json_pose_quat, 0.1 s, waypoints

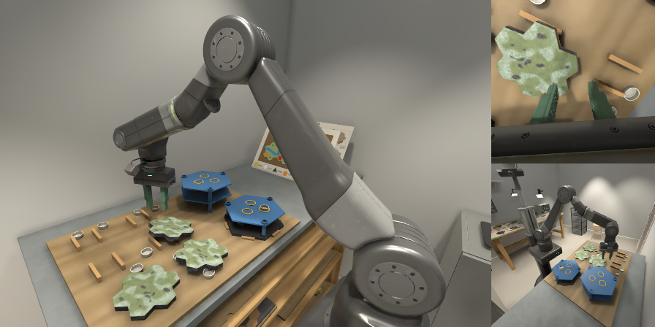R 647 166 92, -1 0 -100, 80 60 -1, 40. Base. Camera -3 402 458, 70 -64 -32, -66 -75 5
{"arm": {"position": [0.647, 0.166, 0.092], "rotation": [0.005, -0.447, -0.894, 0.001], "gripper": 0.040}, "base": [0.000, 0.000, 0.000]}

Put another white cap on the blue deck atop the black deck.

{"arm": {"position": [0.665, 0.197, 0.084], "rotation": [-0.003, -0.447, -0.894, -0.004]}}
